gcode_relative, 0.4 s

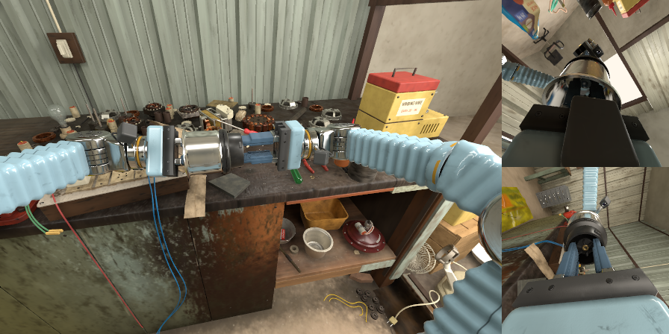R 444 -69 191, 1 100 0, 4 0 100, 29. L 446 -11 191, -6 -100 -7, 64 -9 76, 20. Camera 59 -16 417, 81 -15 -57, -18 -98 0

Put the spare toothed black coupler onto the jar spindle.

T1 G91 G1 X0.3 Y-0.6 Z0.2 A0.2 B47.2 C0.1 S20.2
T2 G91 G1 X-0.1 Y0.3 Z1.2 A0.5 B-46.7 C-0.2 S10.8
